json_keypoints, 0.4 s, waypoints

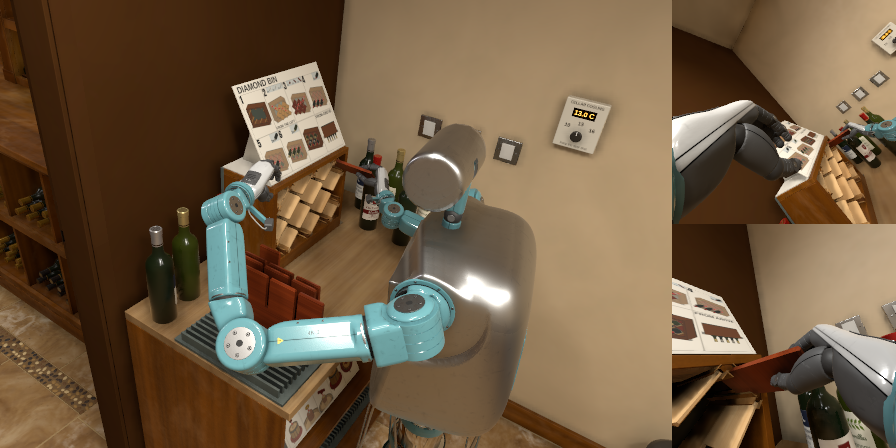R 437 -618 278, 92 -37 -15, -18 -71 68, 4, tips 14 37 125, 21 55 126, 4 56 125. L 485 -46 465, 7 -77 -63, -5 63 -77, 30, tips 15 -24 124, 21 -69 125, 4 -69 125. Base. Camera -20 944 1053, 27 -81 -52, -92 -37 10
{"right": {"points": [327.3, -573.1, 295.5, 439.4, -609.5, 270.0, 435.2, -626.2, 286.1], "thumb": [14.3, 37.2, 124.8], "index": [20.5, 55.0, 126.1], "middle": [3.6, 56.5, 125.3]}, "left": {"points": [477.0, 46.9, 541.0, 483.6, -29.9, 445.7, 486.2, -61.4, 484.2], "thumb": [14.8, -24.3, 124.2], "index": [21.2, -69.1, 125.5], "middle": [3.7, -69.2, 125.2]}, "base": [0.0, 0.0, 0.000]}

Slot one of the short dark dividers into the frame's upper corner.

{"right": {"points": [389.2, -585.1, 296.2, 500.9, -623.0, 271.8, 497.2, -637.2, 285.5], "thumb": [18.1, 59.2, 116.7], "index": [20.2, 39.8, 119.5], "middle": [4.1, 50.4, 122.9]}, "left": {"points": [476.9, 47.1, 541.0, 483.5, -29.8, 445.8, 486.1, -61.2, 484.3], "thumb": [14.7, -24.4, 124.2], "index": [21.2, -68.6, 125.6], "middle": [3.8, -68.8, 125.2]}}
